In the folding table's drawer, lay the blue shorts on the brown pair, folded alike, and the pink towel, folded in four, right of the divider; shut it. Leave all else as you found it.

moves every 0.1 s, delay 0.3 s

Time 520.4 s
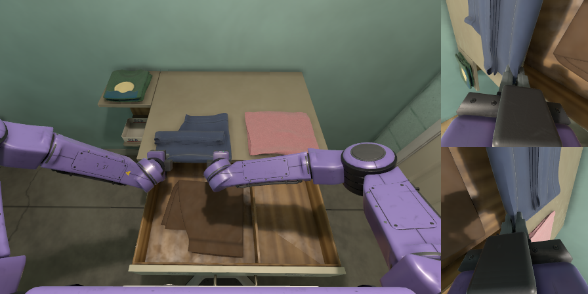C555 R500666355501574567500433574010e577593304 L448666355500574568500568426013e400559296 E500555

R500464512485500500500e498480505 L500465512486499500500
R500464512485500500500e497482504 L500465512486499500500e533455493
R500464511486500500500e495483504 L500464512486499500500e524466492
R501464511487500500500e493482504 L500463512487500500500e506481491
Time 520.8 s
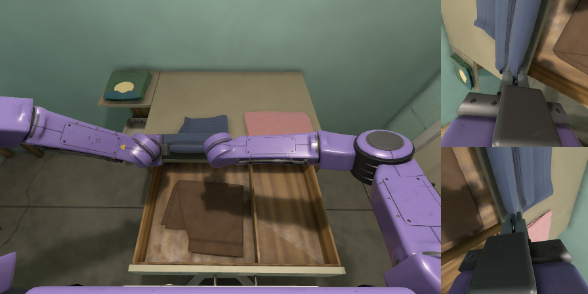C555 R500654359501584554500446584010e577585306 L448654358500584555499555416013e407542295 E500555

R500464510487500500500e492483504 L500463510487500500500e492494492
R499463509488501500500e491483504 L500464508488500500495e485501493
R499462508489501500500e490481503 L500464506488500500495
R500461506490500500500e489482503 L501463505490500500495
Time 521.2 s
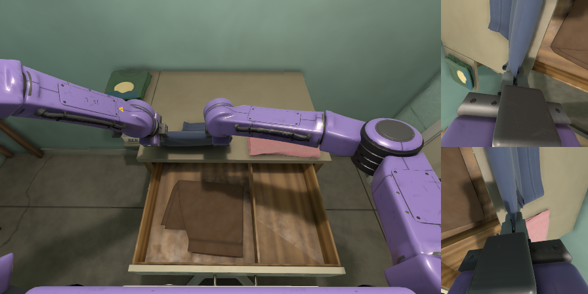C555 R500640363501593538500462593010e575579307 L447640364500592539500539408011e411533292 E500555

R501461505491500500500 L501462504491500500500
R501460505492500500500 L501461504491500500500
R500462503492500500500 L500462504491500500500
R500463502492500500500e487483501 L500463503491500500500
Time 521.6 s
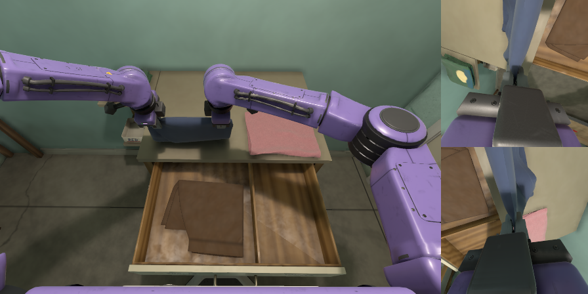C555 R500628366501596527500473596010e572573308 L448629365500596528500528404011e408533290 E500555

R501468495491500500500 L501468497492500500500
R503475487492501500500 L503473490492500500500
R505482475492501500500 L505481479492501500500
R507489466492501500500 L506487469492501500500
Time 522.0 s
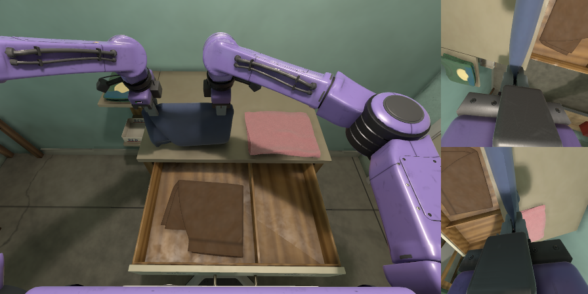C555 R500615367501598517500483598010e567567309 L448616367500598518500518402011e409531289 E500555

R507494460492501500500e519495497 L507493462492501500500
R507497459492501500500 L507495460492501500495
R507500459492501500500 L507499460492501500495e492493488
R507503460492501500500 L506503460492501500495e492495489
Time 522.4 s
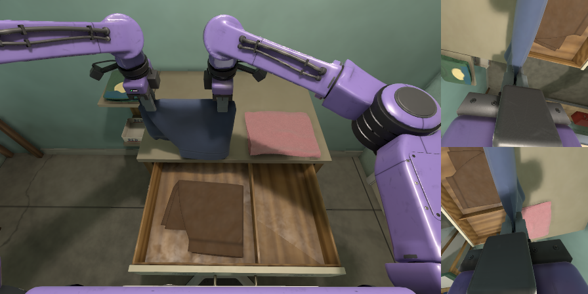C555 R502609357500600507502493600010e572563308 L450609358500600508499508400009e408528286 E500555

R507507459492501500500 L507507461493501500500e493496491
R507510459492501500500 L507510461493500501500e495496492
R507512460493501500500 L507512461493501501500
R507514461493501500500 L507513461493501501500
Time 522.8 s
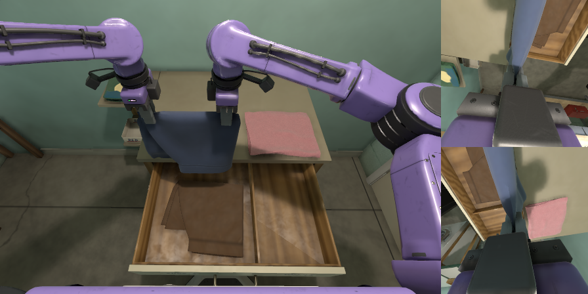C555 R504609344500600500503500600010e579562306 L452609346500600500498500400009e405525282 E500555

R507514461493501501500 L507513462493501500500
R507514460493501500500e516506495 L507513462493500500500
R507513460493501500500e516508495 L507513462494500500500
R506513461493501500500 L507513462494501500500
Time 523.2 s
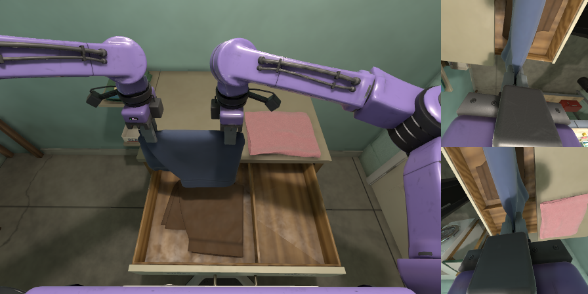C555 R506614331500600492504508600010e585562304 L454613332499600492497492400009e404524279 E500555

R506512461493501500500 L507513462494501500500
R506513461494501501500 L506513462493501500500
R507513461494501500500e512508495 L506513463493501500500
R507513461493501500500e513512495 L506514463493501500500
